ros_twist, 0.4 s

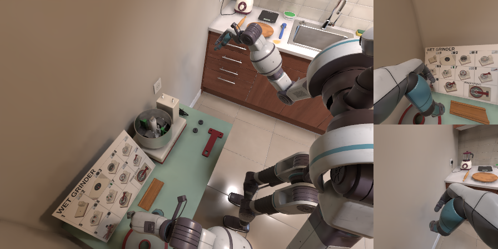R 547 -587 370, 64 10 -77, 17 -99 1, 17, tips 21 32 153, 23 84 155, 8 55 93. L 559 406 206, 31 -31 -90, -88 -44 -15, 47, tips 21 -12 153, 22 -105 154, 8 -54 93. Base. Camera 384 512 1030, 16 -56 -81, -94 -34 4

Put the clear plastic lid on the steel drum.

right_twist: {linear: {x: 0.000, y: 0.000, z: 0.000}, angular: {x: 0.00, y: 0.00, z: 0.00}}
right_gripper: {position: 0.017}
right_thumb: {thumb_x: 0.000, thumb_y: 0.000, thumb_z: 0.000}
right_index: {index_x: 0.000, index_y: 0.000, index_z: 0.000}
right_middle: {middle_x: 0.000, middle_y: 0.000, middle_z: 0.000}
left_twist: {linear: {x: -0.070, y: 0.131, z: -0.121}, angular: {x: -0.20, y: 0.04, z: 0.67}}
left_gripper: {position: 0.047}
left_thumb: {thumb_x: 0.000, thumb_y: 0.000, thumb_z: 0.000}
left_index: {index_x: 0.000, index_y: 0.000, index_z: 0.000}
left_middle: {middle_x: 0.000, middle_y: 0.000, middle_z: 0.000}
cmd_vel: {linear: {x: 0.000, y: 0.000}, angular: {z: 0.000}}
